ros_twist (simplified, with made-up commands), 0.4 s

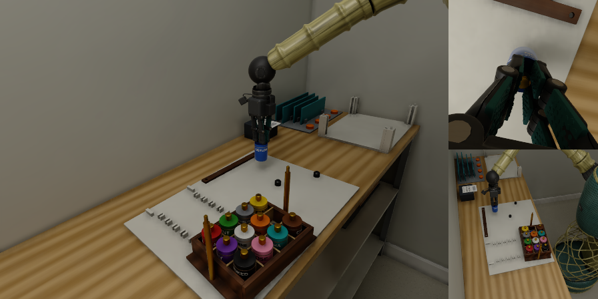R 801 -153 999, 1 0 -100, 4 -100 0, 11. Base. Camera 187 482 1390, 71 -54 -44, -63 -78 -6

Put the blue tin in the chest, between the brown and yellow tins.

twist: {linear: {x: -0.088, y: 0.203, z: 0.081}, angular: {x: 0.00, y: 0.00, z: 0.00}}
gripper: {position: 0.000}
cmd_vel: {linear: {x: 0.000, y: 0.000}, angular: {z: 0.000}}
